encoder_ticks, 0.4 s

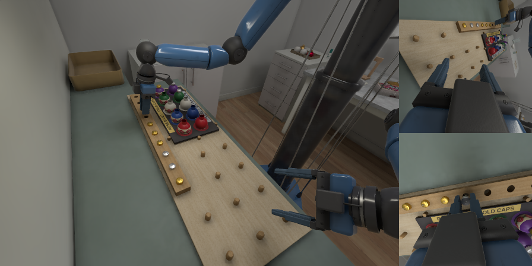R joints 29 25 71 3 -86 -15, 563 -470 72, 17 -4 -98, -24 -97 0, 23. L joints 10 14 87 55 -97 -36, 546 110 166, 12 -80 -58, -64 -51 57, 75. Torso joints 808. Base. Camera 836 130 511, -53 -53 -66, -74 67 7
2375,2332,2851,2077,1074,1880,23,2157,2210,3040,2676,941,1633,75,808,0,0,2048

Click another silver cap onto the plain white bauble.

2397,2259,3069,2081,927,1866,0,2157,2210,3041,2676,941,1634,75,808,0,0,2048
